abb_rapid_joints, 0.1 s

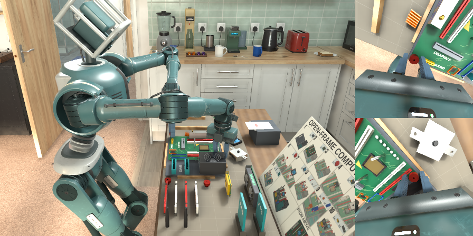R joints 99 16 -115 75 -75 71 -8, 531 -75 54, 0 1 -100, 89 -46 -1, 32. L joints 99 36 -109 127 -92 75 103, 328 107 54, -1 0 -100, 23 -97 0, 31. Torso joints 395. Base. Camera 376 -1080 683, -2 91 -42, 100 2 0
T_ROB_R: MoveAbsJ [99.5,16.3,-114.5,75.3,-74.6,71.4,-8.1], vmax, fine, tool0;
T_ROB_R: g_MoveTo 31.8;
T_ROB_L: MoveAbsJ [98.6,36.0,-109.2,126.9,-92.5,74.6,103.0], vmax, fine, tool0;
T_ROB_L: g_MoveTo 30.9;
Set_torso [395.4];
Set_base [0.0,0.0,0.0];

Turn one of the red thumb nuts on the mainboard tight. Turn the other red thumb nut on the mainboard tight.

T_ROB_R: MoveAbsJ [99.1,16.4,-113.8,75.2,-75.1,72.1,-32.0], vmax, fine, tool0;
T_ROB_R: g_MoveTo 38.8;
T_ROB_L: MoveAbsJ [97.9,36.3,-108.3,127.0,-92.7,75.1,129.1], vmax, fine, tool0;
